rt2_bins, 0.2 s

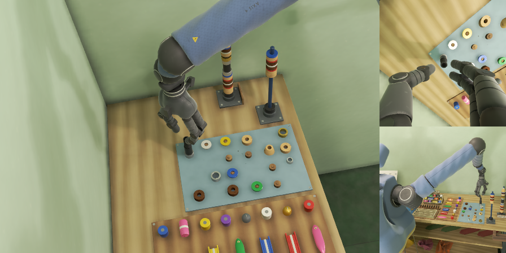R 786 -607 122, -1 1 -100, -79 61 1, 34, tips 0 -29 177, 15 27 179, -15 27 178. Base. Camera 696 201 1220, 5 -60 -80, -99 6 -11

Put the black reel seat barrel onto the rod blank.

0 127 128 118 128 128 128 198 128 128 128 128 128 128 128 128 128 128 128 128
